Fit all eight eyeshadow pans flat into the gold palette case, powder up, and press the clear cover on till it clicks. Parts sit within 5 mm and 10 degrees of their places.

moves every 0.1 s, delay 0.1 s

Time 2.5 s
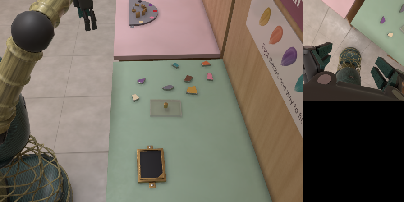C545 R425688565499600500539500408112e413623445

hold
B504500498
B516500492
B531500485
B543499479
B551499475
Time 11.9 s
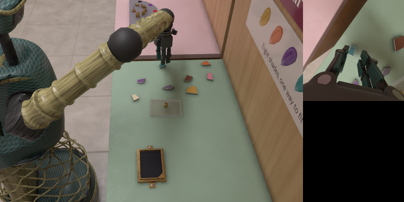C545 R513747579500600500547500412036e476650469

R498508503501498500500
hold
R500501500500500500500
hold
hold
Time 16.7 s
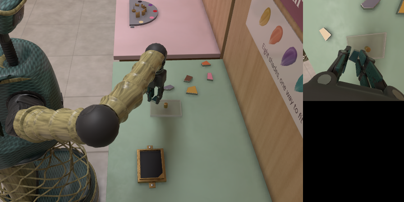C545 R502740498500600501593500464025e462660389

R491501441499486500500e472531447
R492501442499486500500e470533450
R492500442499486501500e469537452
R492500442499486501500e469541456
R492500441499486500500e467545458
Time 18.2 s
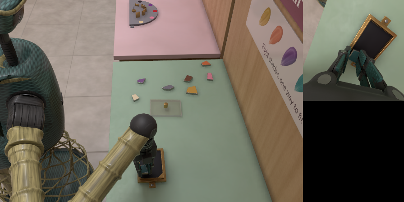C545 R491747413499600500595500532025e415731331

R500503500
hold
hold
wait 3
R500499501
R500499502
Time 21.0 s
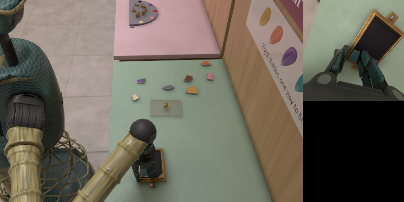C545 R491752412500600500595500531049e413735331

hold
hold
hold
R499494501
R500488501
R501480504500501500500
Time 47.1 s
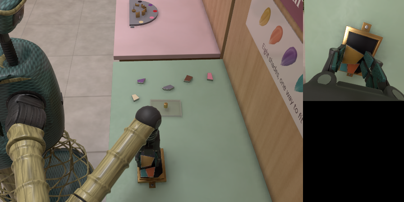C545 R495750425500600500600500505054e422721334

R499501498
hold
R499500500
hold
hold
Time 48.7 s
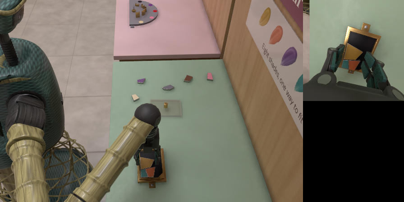C545 R495745425500600500600500503059e422721334

R496486526499521500500
R495493536500530500500
R493498543501537500500
R492499546500540500500e524470518
R492499547500540500500e525469521
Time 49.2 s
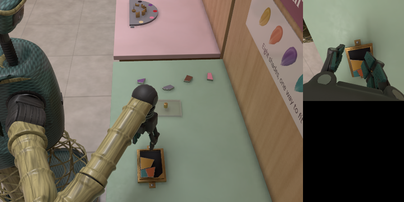C545 R492740445500600499584500445059e434704342

R493500548501541500500e524467523
R493500548501541500500e524464526
R492500549501542500500e524463529
R492500550501543500500e523461533
R492499549501543500500e521461536
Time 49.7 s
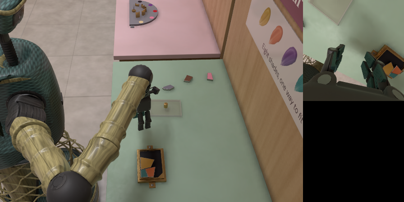C545 R487740472500600500520500402059e447683358

R493499549501543499500e520460539
R493500549501542499500e518460542
R493500549501542500500e516460545
R493500550501543500500e514461549
R493501550501543500500e511462550
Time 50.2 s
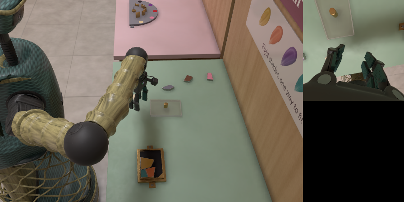C545 R483740499500600499442499419059e457660383

R493506546501539500500e508466549
R494511541501535499500e507472547
R496516531501527499500e507482537
R497518521501519500500
R498515511501510500500
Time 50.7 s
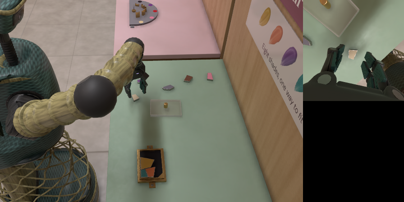C545 R480746517500600499407500462059e460647404

R499510504501503500500
R500505501
hold
hold
hold
hold
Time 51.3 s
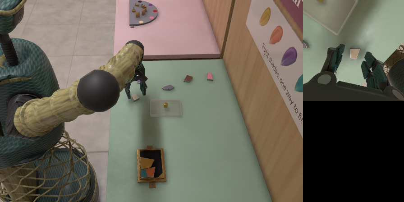C545 R480749519500600500405500468059e462646409

hold
hold
R499504500500500500481
R499509500
R500510500e505504502
R500509500e505504501
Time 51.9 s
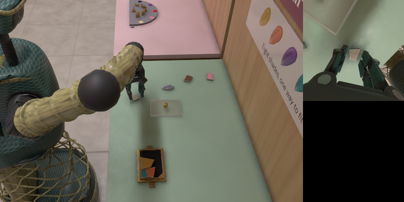C545 R479752519500600500405500468041e462646409

R500508500e504503501
R500506500
R500503500
hold
hold
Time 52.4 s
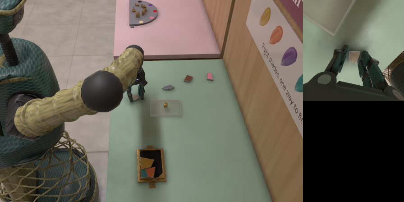C545 R479755519500600500405500468040e464648410

R500500501500500500485
hold
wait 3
R499500500500500500494
hold
R500500500
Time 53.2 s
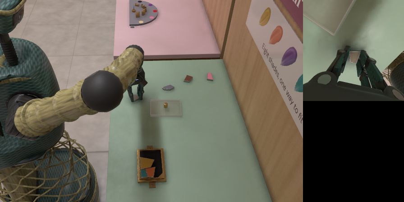C545 R479755519500600500405500468030e464648410

hold
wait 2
R500495500
R500488500
R500478498500498500500e492497491
R500472494500495500500e491500485
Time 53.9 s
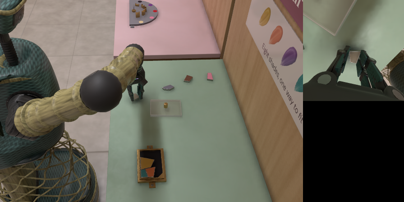C545 R480753519500600500405500468030e463647409

R501473485500487500500e491506475
R503477476500478500500e491513466
R504486466500470500500e493524458
R505494457499463500500e494533451
R506499454499459500500e492538451
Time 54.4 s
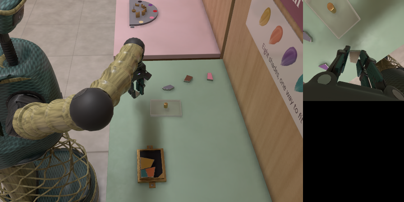C545 R481740506500600501425501433030e457657387

R506500452499457500500e489540451
R506500452499457500500e486540453
R506500452499457500500e483540456
R506501452499457500500e481541460
R506501452499457500500e480541463
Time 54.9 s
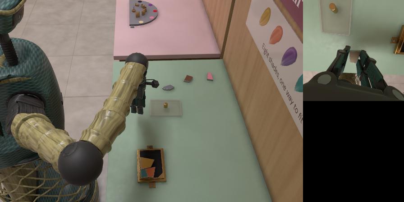C545 R485739482500600501489501401030e451675366

R506501453499458500500e479538468
R506501454498458500500e478537470
R506500454499459500500
R506501455499459500500
R505504457499462500500
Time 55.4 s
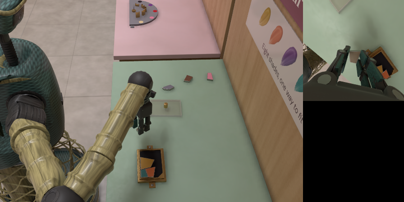C545 R489740453499600501570501428030e436701344

R505508461499465500500
R504512470499472499500
R503516480499481499500
R501514490499490500500
R500509497499496500500
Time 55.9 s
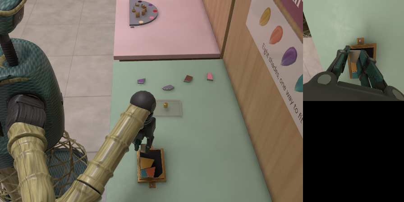C545 R491745437500600501596500471030e428713337

hold
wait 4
R500500501
hold
hold
hold
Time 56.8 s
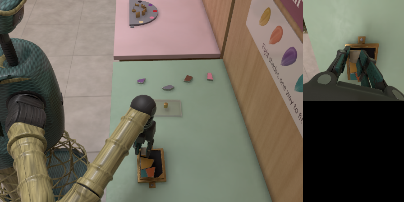C545 R491747436500600500597500474030e427715337

R499501501
R499503502
R499504502
R499505501
hold
R500501498
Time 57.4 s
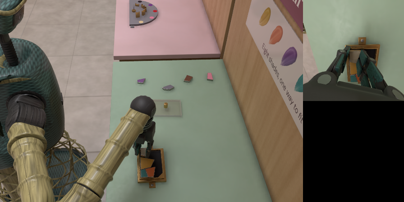C545 R491749436500600500597500474030e427715337

R500501498
R499502500
R498502501
R498501501
hold
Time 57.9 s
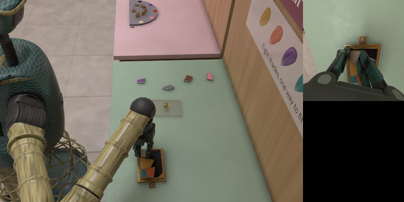C545 R491750436500600500597500474030e427716337

hold
hold
R500499501500500500528
hold
R499500500
R499500500
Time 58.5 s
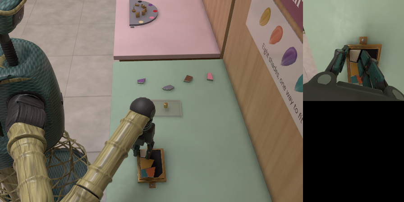C545 R491750436500600500597500474048e427716337

hold
hold
hold
hold
R500495501
R500489501
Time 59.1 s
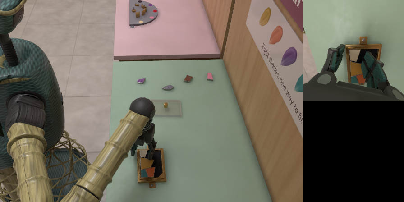C545 R490750436500600500597500474058e426716336

R501481503500499500500
R503477508500497500500
R508480518500493500500
R513488528500489500500
R518494539500485500500e532468524
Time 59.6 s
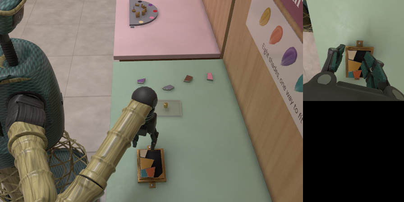C545 R493741441500600500598500482058e430709340

R523498549500481500500e540465532
R525500554500480500500e542464538
R525500555500479499500e541467541
R525499555501478499500e540472543
R526499555501478500500e539477545
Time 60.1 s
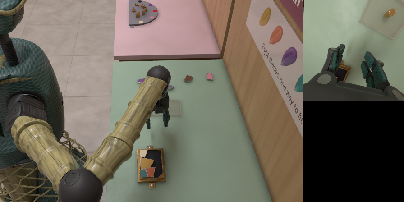C545 R507740472499600499597501523058e456687363

R526500555500478499500e538481547
R526500555501478499500e536485548
R526499555501479499500e534489549
R526500555501479499500e532493550
R526500555501478499500e530495551
